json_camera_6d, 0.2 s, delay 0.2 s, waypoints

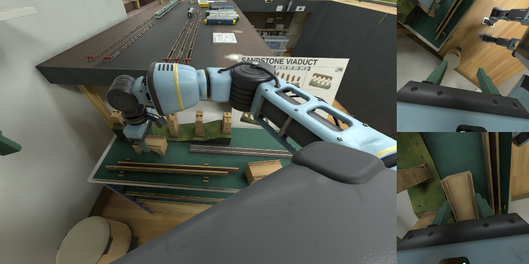R -185 36 497, 0 64 77, -11 77 -64, 56. L -253 48 160, -1 65 76, 42 69 -58, 70. Base. Head -26 50. Camera 473, 0 -64 -77
{"right": {"position": [-0.185, 0.036, 0.497], "rotation": [0.994, 0.083, -0.067, -0.107, 0.765, -0.635], "gripper": 0.056}, "left": {"position": [-0.253, 0.048, 0.160], "rotation": [0.907, -0.316, 0.279, 0.422, 0.694, -0.583], "gripper": 0.070}, "base": [0.000, 0.000, 0.000], "head": [-0.447, 0.873]}

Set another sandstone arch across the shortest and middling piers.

{"right": {"position": [-0.184, 0.033, 0.493], "rotation": [0.994, 0.084, -0.067, -0.107, 0.765, -0.635], "gripper": 0.048}, "left": {"position": [-0.253, 0.048, 0.160], "rotation": [0.905, -0.321, 0.279, 0.425, 0.693, -0.582], "gripper": 0.070}, "base": [0.000, 0.000, 0.000], "head": [-0.445, 0.873]}
